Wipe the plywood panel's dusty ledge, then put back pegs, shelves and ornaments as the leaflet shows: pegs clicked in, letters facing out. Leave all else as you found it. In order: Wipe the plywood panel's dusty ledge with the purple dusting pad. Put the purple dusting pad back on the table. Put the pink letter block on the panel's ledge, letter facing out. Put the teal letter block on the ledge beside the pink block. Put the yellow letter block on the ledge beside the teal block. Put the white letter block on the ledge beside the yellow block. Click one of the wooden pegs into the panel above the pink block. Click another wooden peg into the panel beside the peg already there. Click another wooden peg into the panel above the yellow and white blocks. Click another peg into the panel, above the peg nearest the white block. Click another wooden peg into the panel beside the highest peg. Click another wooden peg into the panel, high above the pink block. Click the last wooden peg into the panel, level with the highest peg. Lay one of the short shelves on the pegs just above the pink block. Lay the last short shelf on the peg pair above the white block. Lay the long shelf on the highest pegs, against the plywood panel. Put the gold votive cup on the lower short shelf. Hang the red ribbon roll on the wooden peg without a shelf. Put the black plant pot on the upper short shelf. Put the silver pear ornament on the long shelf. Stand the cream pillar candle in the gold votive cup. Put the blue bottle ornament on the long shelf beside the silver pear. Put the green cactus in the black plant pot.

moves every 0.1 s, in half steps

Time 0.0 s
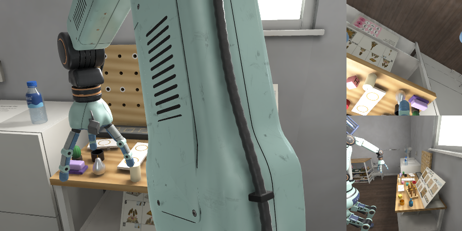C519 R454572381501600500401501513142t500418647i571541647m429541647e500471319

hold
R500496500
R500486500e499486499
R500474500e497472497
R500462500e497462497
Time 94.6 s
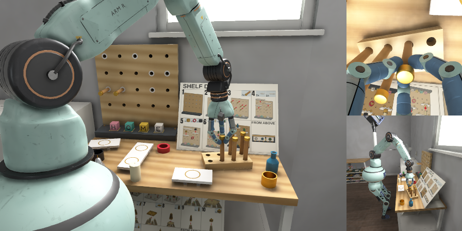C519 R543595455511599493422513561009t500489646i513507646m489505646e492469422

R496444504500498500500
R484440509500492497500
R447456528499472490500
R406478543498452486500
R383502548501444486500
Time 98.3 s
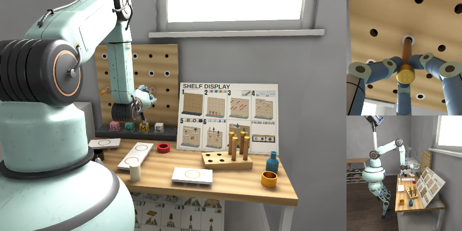C519 R470570518521502598407470521009t500490645i513508646m489506646e454482449

R502500511
R502498511
R502500511
R501500510
R501500513
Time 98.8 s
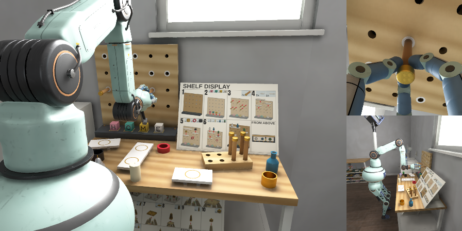C519 R470570520521502598407470521009t500490645i513508646m489506646e454482449

R502500517
R504500516
R502498514
R502498517
R502500520
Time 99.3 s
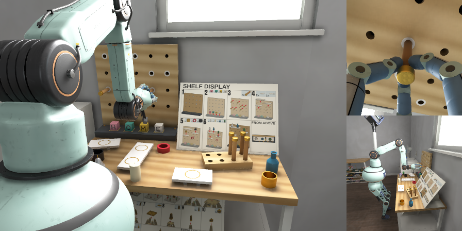C519 R470570523522502598407470521009t500490645i513508645m489506646e454483449

R505500523
R505500523
R503500521
R503500524t500523485i470482477m530483475
R500502503500500500500
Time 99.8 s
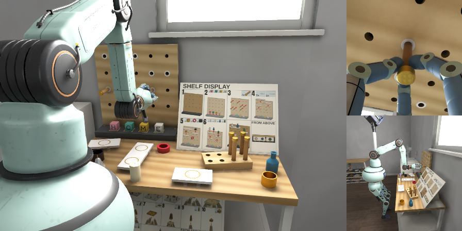C519 R471570524522502598407470521009t500490645i513507645m490506646e454483449

hold
R501502504
hold
hold
hold
R500498500
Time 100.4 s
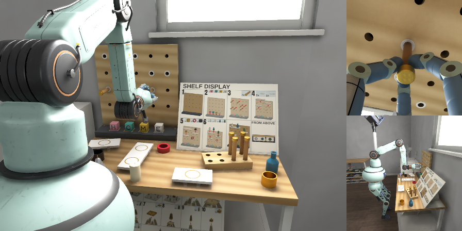C519 R471570524521502598407470521009t500490645i513507645m490505646e454483449

R499498496
hold
hold
Rt500518489i475486484m523487483
Rt500506497i491495496m509495496
Rt500499500i501500500m499500500
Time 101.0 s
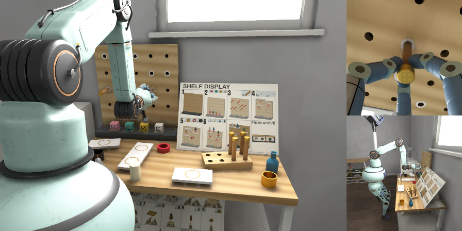C519 R471570524521502598407470521010t500489646i514507646m489505646e454483449

Rt500497500i502501500m498501500
Rt500496499i504502499m496502499
Rt500489500i508505500m491506500
Ri508506500
Ri503503501
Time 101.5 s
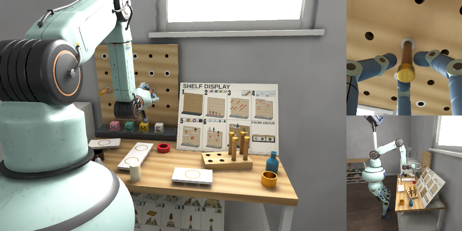C519 R471570524522502598407470521029t500478646i521512646m482510646e454482449

R499500496i499500500
R497500481i498499500
R493502463
R495508450496500501500
R501520445487502501500
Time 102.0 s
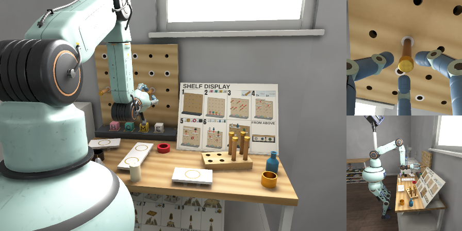C519 R469571516522504598407470522033t500476646i521512646m479512647e454482448

R522550458470504500500
R541582471452504501500
R549590477445502502500
R546582479445500502500
R543570476443498501500
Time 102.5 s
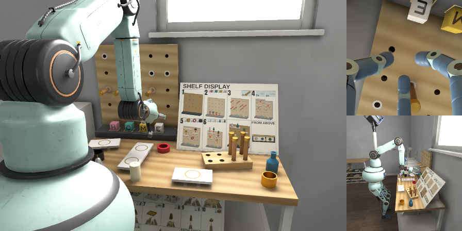C519 R479591508523541588408481534033t500476646i521512646m479512647e461478445

R544562471443494501500
R545554461445494502500
R547546454446494501500
R550536448446496501500
R560524447448498502500
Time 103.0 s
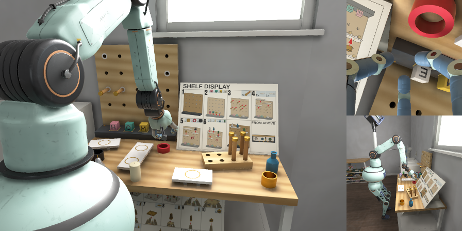C519 R492606496520579559406498534033t500476646i521512646m479512647e468472440

R576508452452502501500
R591492460457504501500
R604472475465510500500
R614458488472514499500
R616446493479516498500
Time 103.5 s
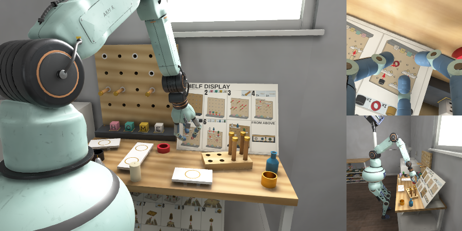C519 R517603485522594526408511538033t500476646i521512646m479512647e477469433

R616440493483518499500
R611440485484520501500
R606444473484522504500
R593460450481526509500
R575482434478526515500
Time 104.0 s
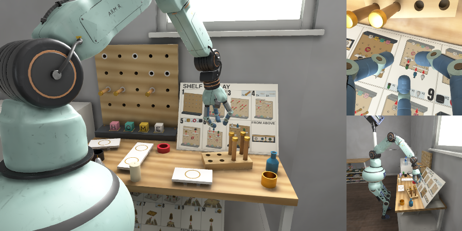C519 R546588478521598507417514553033t500476646i521512646m479512647e488469427

R548502437481522515500
R522514453485516514500
R505512476
R500504494
R499502499500500500500
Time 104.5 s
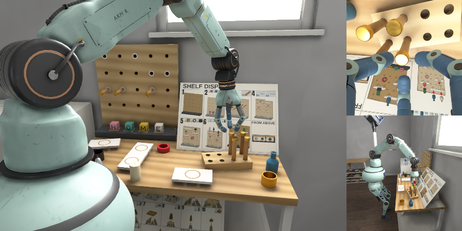C519 R552589467512599494422513562033t500476646i521512646m479512647e494474425

hold
R501504501
R506518503500500503500
R508534503500500506500
R508542500
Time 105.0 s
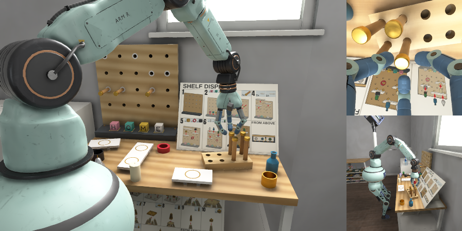C519 R553593467510599494422511562033t500476646i521512646m479512647e496477425

R504540499
R501524499
hold
hold
Rt500504500i496498500m504498500
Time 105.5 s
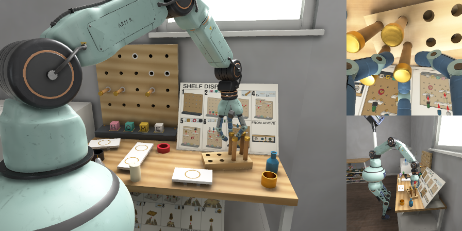C519 R553599467509599494422511562032t500476646i521512646m479512647e497481426

hold
Rt500504500i496498500m504498500
Rt500504500i496498500m505497500
Rt500504500i496498500
Rt500504500i496497500m505497500
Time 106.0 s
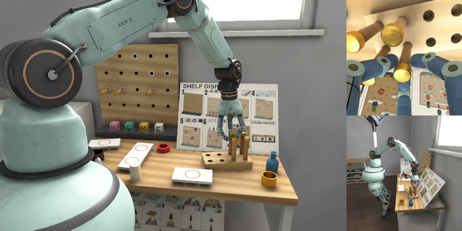C519 R553599467509599494422511562018t500483646i515509646m485509647e497481426

Rt500504500i496497500m505497500
Rt500504501i496497500m505497500
Rt500500501i499500500m501499499
Rt500509495i488493493m513493492
Rt500519488i476487483m524486482
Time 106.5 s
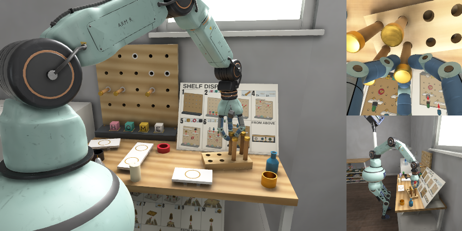C519 R553599467509599494422511562011t500486646i512507646m489507646e497481426

Rt500525483i469482474m531482474
R501496501t500523485i470483476m529483476
R500480500
R500460500
R499444501
